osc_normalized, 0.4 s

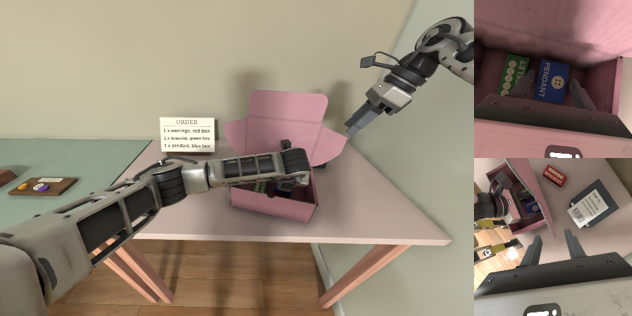R 602 -191 1168, 8 39 -92, 98 -20 0, 45. L 554 -40 964, 57 -2 -82, -3 -100 0, 70. Base. Head 14 36. Camera 125 21 1357, 78 20 -59, 24 -97 0

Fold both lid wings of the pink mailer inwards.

[0.000, -0.002, 0.000, 0.000, 0.000, 0.000, 0.17, -0.050, 0.151, 0.391, 0.020, 0.035, -0.199, 0.18, 0.000, 0.000, 0.000, 0.000, 0.000]
